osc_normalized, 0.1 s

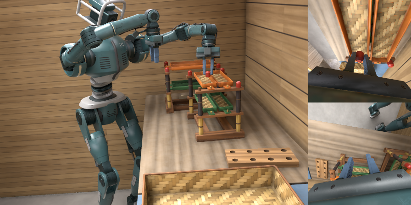R 441 40 1184, 0 -1 -100, -95 30 -1, 37. L 637 208 1110, 23 -31 -92, 81 59 0, 23. Base. Camera 1664 -929 1478, -75 58 -31, 63 77 -8

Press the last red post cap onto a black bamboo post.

[0.000, 0.000, 0.000, 0.000, 0.000, 0.000, 0.32, 0.051, -0.148, -0.014, 0.004, -0.007, 0.018, 1.00, 0.000, 0.000, 0.000]
